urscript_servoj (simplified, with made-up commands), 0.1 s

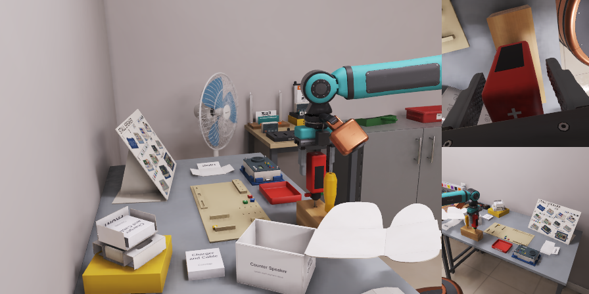R joints 21 -12 107 0 85 -106, 504 -165 180, 0 1 -100, -100 8 0, 66. Camera 998 720 515, -24 -94 -26, -96 26 -4
servoj([0.3594, -0.2094, 1.8728, 0.0064, 1.4771, -1.8523])
rq_move(102)

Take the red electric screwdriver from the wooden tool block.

servoj([0.3598, -0.2092, 1.8802, 0.0073, 1.4683, -1.8531])
